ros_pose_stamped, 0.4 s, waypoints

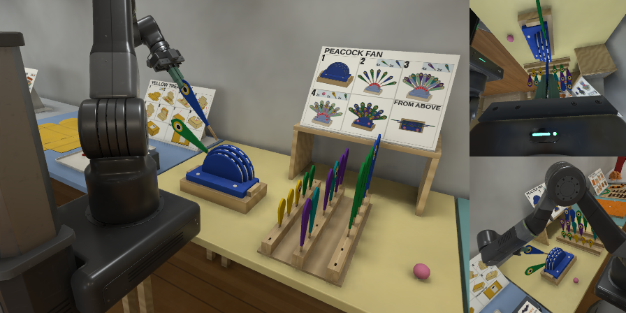R 514 220 354, 0 -65 -76, 100 -5 5, 3. Base. Camera -319 -504 557, 79 47 -40, 53 -85 3
pose: {position: {x: 0.5140, y: 0.2199, z: 0.3543}, orientation: {x: 0.686, y: 0.640, z: -0.234, w: 0.255}}
gripper: {position: 0.0029}
base: {forward: 0.0000, left: 0.0000, turn_left: 0.000}

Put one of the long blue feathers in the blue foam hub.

pose: {position: {x: 0.5168, y: 0.2425, z: 0.3318}, orientation: {x: 0.662, y: 0.665, z: -0.242, w: 0.244}}
gripper: {position: 0.0000}
base: {forward: 0.0000, left: 0.0001, turn_left: 0.000}
